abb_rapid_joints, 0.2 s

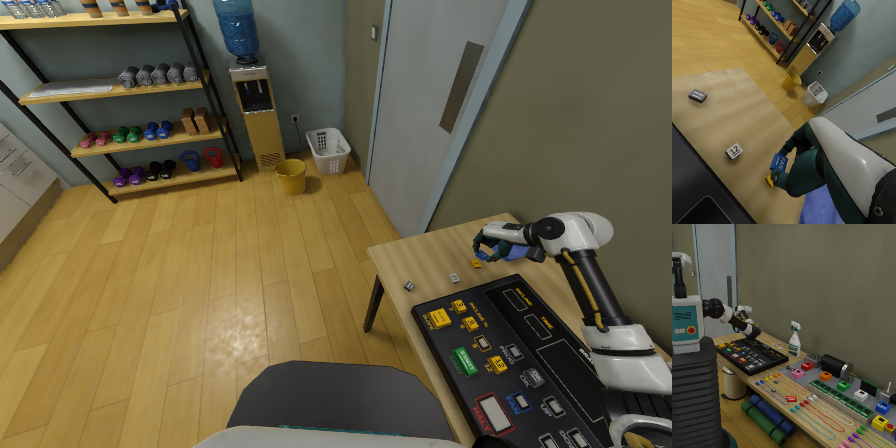R joints 13 49 100 68 -76 -28, 472 -400 101, 0 0 -100, 80 60 0, 12, tips 15 26 124, 15 62 126, 6 44 65, -10 41 57, -21 41 52. Torso joints 399. Base. Camera 75 -2 649, 67 4 -75, 5 -100 0
MoveAbsJ [13.2,48.8,100.1,68.0,-76.1,-28.1], vmax, fine, tool0;
g_MoveTo 11.7;
Set_thumb [15.1,26.2,124.3];
Set_index [15.2,62.2,125.9];
Set_middle [6.3,43.8,64.7];
Set_ring [-9.6,40.7,57.2];
Set_little [-21.4,40.8,51.9];
Set_torso [398.8];
Set_base [0.0,0.0,0.0];

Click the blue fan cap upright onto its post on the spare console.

MoveAbsJ [9.4,44.6,111.8,63.4,-79.2,-21.6], vmax, fine, tool0;
g_MoveTo 0.0;
Set_thumb [16.0,38.9,121.3];
Set_index [17.6,51.1,122.4];
Set_middle [6.3,44.8,62.7];
Set_ring [-10.6,41.7,56.2];
Set_little [-21.4,41.4,51.0];
